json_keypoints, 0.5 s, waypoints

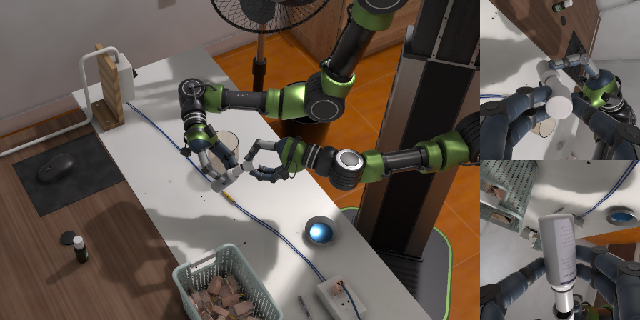R 311 -498 224, 49 72 -49, -86 31 -39, 26, tips 0 -21 144, 12 22 146, -12 22 146. L 306 -433 288, -2 -81 -59, -24 -57 79, 17, tips 0 18 144, 12 -17 146, -12 -14 146. Camera 1376 -243 1593, -63 -13 -77, -24 97 3
{"right": {"points": [252.7, -584.9, 282.7, 330.9, -505.5, 232.6, 291.3, -491.2, 214.5], "thumb": [0.0, -21.3, 143.9], "index": [11.5, 21.7, 146.0], "middle": [-11.5, 21.6, 146.4]}, "left": {"points": [308.8, -336.1, 358.3, 301.5, -443.5, 302.3, 310.4, -422.8, 273.4], "thumb": [0.0, 18.3, 144.4], "index": [11.5, -17.0, 145.9], "middle": [-11.5, -14.0, 145.8]}}

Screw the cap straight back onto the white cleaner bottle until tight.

{"right": {"points": [252.5, -584.9, 282.9, 324.3, -503.2, 229.9, 297.5, -493.5, 217.7], "thumb": [0.0, 5.4, 131.3], "index": [11.5, 0.4, 137.9], "middle": [-11.5, -2.5, 136.5]}, "left": {"points": [308.9, -336.2, 358.2, 303.4, -439.4, 296.3, 308.6, -427.2, 279.3], "thumb": [0.0, 1.8, 138.1], "index": [11.5, 2.6, 137.2], "middle": [-11.5, -2.9, 141.7]}}
